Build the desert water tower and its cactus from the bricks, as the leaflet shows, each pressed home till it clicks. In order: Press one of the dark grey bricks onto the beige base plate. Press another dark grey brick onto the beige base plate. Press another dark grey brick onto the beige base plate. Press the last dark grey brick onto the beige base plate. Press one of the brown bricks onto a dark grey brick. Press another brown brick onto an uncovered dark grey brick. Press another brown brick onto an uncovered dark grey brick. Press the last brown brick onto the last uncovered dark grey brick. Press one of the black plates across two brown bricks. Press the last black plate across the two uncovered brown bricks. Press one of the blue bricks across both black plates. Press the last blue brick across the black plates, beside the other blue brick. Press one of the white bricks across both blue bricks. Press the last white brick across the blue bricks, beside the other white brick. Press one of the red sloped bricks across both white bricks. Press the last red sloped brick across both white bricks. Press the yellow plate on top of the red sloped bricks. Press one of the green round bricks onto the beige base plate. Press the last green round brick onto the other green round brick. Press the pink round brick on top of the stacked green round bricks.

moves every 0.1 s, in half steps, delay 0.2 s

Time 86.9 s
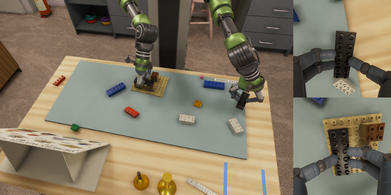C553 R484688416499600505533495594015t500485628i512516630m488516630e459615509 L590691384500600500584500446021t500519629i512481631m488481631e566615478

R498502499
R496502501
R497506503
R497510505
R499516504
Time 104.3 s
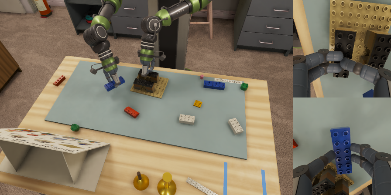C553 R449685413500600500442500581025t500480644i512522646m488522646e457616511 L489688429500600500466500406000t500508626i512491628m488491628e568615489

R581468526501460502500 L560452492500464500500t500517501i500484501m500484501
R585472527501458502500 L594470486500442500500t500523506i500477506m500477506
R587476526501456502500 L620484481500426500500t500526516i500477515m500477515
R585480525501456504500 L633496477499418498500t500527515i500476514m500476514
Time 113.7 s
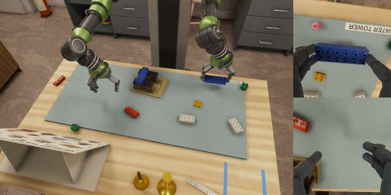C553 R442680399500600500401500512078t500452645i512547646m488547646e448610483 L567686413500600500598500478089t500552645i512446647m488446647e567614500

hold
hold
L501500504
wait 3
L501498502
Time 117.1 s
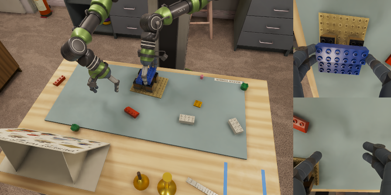C553 R442680399500600500401500512078t500452645i512547646m488547646e448610483 L491680419501600500467500406089t500552645i512446647m488446647e565615487

L493512504
L497508503
L501504504
L501502504
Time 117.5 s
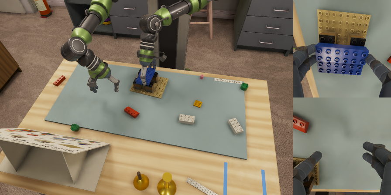C553 R442680399500600500401500512078t500452645i512547646m488547646e448610483 L489682420500600499466500406089t500552645i512446647m488446647e565615487

L499502504
L497502503
L496502499
L499502498
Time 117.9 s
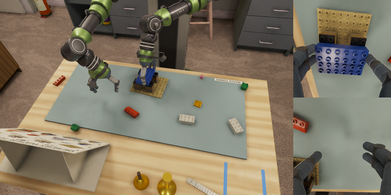C553 R442680399500600500401500512078t500452645i512547646m488547646e448610483 L489682420500600499466499406089t500552645i512446647m488446647e565615487

L501504498
L504510501
L503516503
L503522503
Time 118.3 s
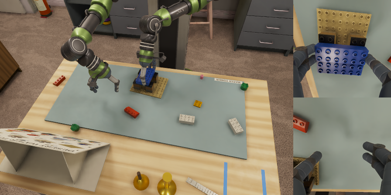C553 R442680399500600500401500512078t500452645i512547646m488547646e448610483 L489682420500600500466500406089t500551645i512445646m488446646e564615486

L501528504
L501530504
L501530504
L501530504502500499500
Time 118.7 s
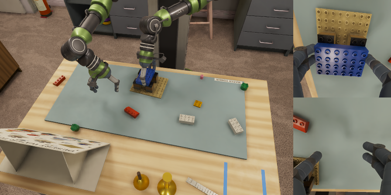C553 R442680399500600500401500512078t500452645i512547646m488547646e448610483 L489683420500600499466499406089t500551645i512445646m488445646e564615486

L503528503504500499500
L503526503505500496500
L503526503507500496500
hold
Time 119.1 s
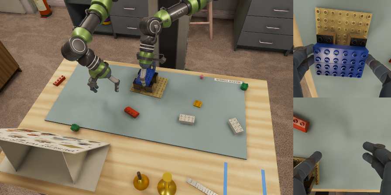C553 R442680399500600500401500512078t500452645i512547646m488547646e448610483 L489684420500600501466501406089t500550644i512444646m488444646e564615486

hold
hold
L504522505
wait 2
L504512505t500481499i500518501m500517501
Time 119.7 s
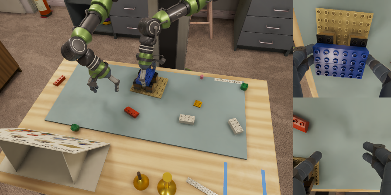C553 R442680399500600500401500512078t500452645i512547646m488547646e448610483 L488684420502600503465503406089t500550644i512444646m488444646e562615485

L504504505t500499500i500500501m500500501
L504502505t500501500i500498500m500498500
L503500503t500502500i500497500m500497500
L503496503t500503500i500497500m500497500
L501492504t500510500i500493500m500493500
L501480504t500510501i500496500m500496500
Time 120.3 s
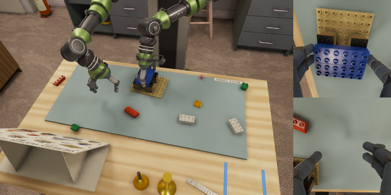C553 R441680399500600500401500512078t500452645i512547646m488547646e448610483 L489685420502600503465504406095t500553644i512442646m488442646e563615485

L502468501t500507501i500500501m500499500
L506454498500496500500t500501501i500503500m500503500
L514450492500490500500t500493500i500505500m500505500
L539458476500474500500t500487500i500512500m500513500
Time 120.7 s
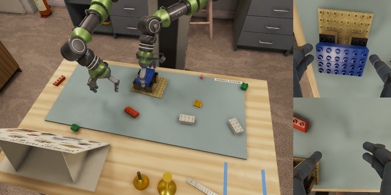C553 R442680399500600500401500512078t500452645i512547646m488547646e448610483 L489681420502600503466504406108t500563645i512438647m488438646e563615486

L565470460500456500500t500487500i500512500m500513500
L589484442498440501500t500487500i500512500m500513500
L603494432498432501500t500487500i500512500m500513500
L610502427498426499500t500487500i500512500m500513500
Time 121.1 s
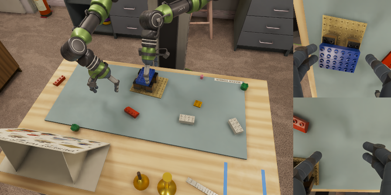C553 R442680399500600500401500512078t500452645i512547646m488547646e448610483 L496674415501600504482504402084t500551645i512449647m488450646e565615487

L614504426498424499500t500488500i500512500m500513500
L613506424498424499500t500495500i500511500m500505500
L613510424498424499500t500495500i500505500m500505500
L613512424498424499500t500500501i500501500m500500501
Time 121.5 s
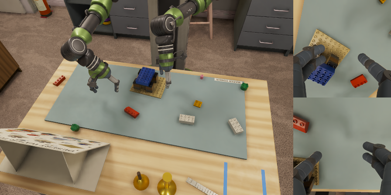C553 R442680399500600500401500512078t500452645i512547646m488547646e448610483 L511674405499600503518503402059t500538645i512461647m488463646e564615486

L613512424497424497500t500493499i500504499m500505499
L614514426499424496500t500498500i500502500m500503500
L613514424499424496500t500493498i500506499m500505499
L611516425499424498500t500501501i500500501m500500501
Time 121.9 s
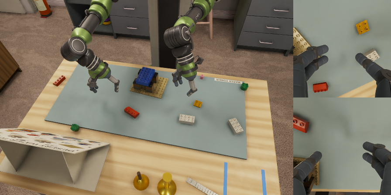C553 R442680399500600500401500512078t500452645i512547646m488547646e448610483 L530676392498600502558503419051t500534646i512466646m488466647e561615481

L611518425499424496500
L612518427499424496500t500503501
L612520427499424496500
L610520427499426496500
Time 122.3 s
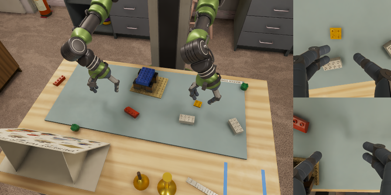C553 R442680399500600500401500512078t500452645i512547646m488547646e448610483 L548679379498600501588502452046t500531645i512469647m488469647e559614469

L607522430499428498500
L594522438499436498500
L581520449499446498500
L558514464499462498500
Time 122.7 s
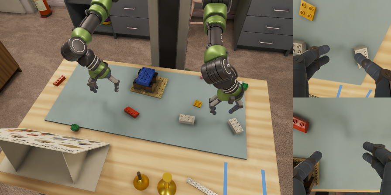C553 R442680399500600500401500512078t500452645i512547646m488547646e448610483 L566683366499600501600501493047t500533646i512468647m488468647e560608451

L539510476499474498500
hold
hold
L502498501
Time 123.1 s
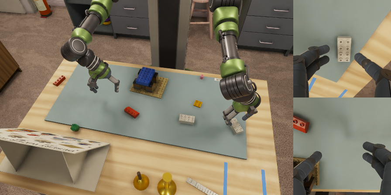C553 R442680399500600500401500512078t500452645i512547646m488547646e448610483 L578687358500600501598500520047t500533646i512468647m488468647e563600435

hold
hold
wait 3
L499496502
hold
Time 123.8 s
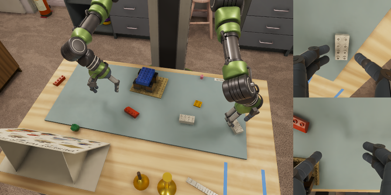C553 R442680399500600500401500512078t500452645i512547646m488547646e448610483 L579687357500600501598500522047t500533646i512468647m488468647e563600434

hold
L499498504
hold
hold
hold
